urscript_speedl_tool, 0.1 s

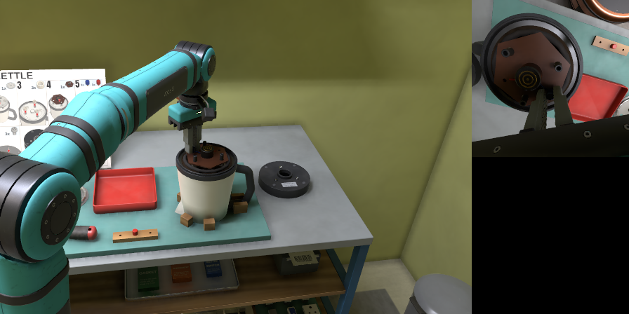R -69 601 966, 0 100 0, -75 0 -66, 12. Base. Camera 811, 4 54 84, 100 -7 0

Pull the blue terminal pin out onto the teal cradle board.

speedl(in_tool([-0.004, -0.001, -0.027, 0.00, 0.00, 0.00]), a=5)
rq_move(255)
set_base([0.000, 0.000, 0.00])
